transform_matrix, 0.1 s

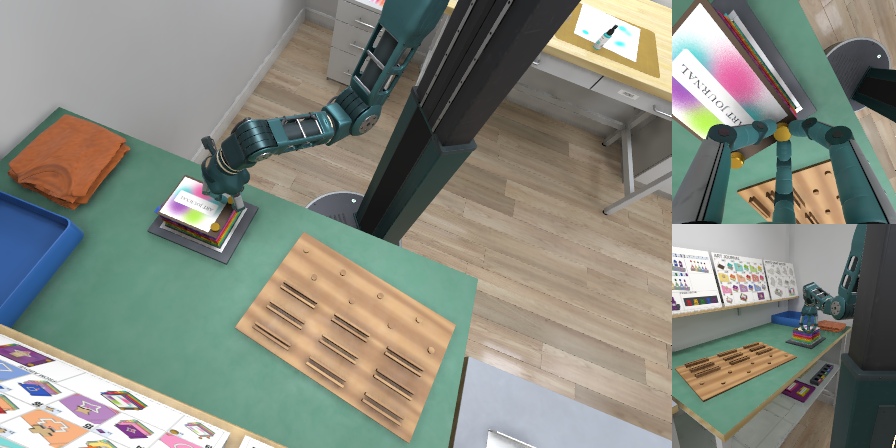R 477 114 98, 0 0 -100, -98 19 0, 17, tips 0 -19 151, 13 8 151, -14 8 151. Base. Camera 450 560 863, -25 -39 -89, -96 25 15
matrix: -0.195 -0.981 -0.005 0.477 -0.981 0.195 -0.002 0.114 0.003 0.004 -1.000 0.098; gripper: 0.017; thumb: 0.000 -0.019 0.151; index: 0.013 0.008 0.151; middle: -0.014 0.008 0.151
base: 0.000 0.000 0.000

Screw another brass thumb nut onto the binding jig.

matrix: -0.649 -0.761 -0.004 0.478 -0.761 0.649 0.001 0.114 0.002 0.004 -1.000 0.098; gripper: 0.002; thumb: 0.000 -0.009 0.147; index: 0.001 0.001 0.144; middle: 0.000 0.000 0.144
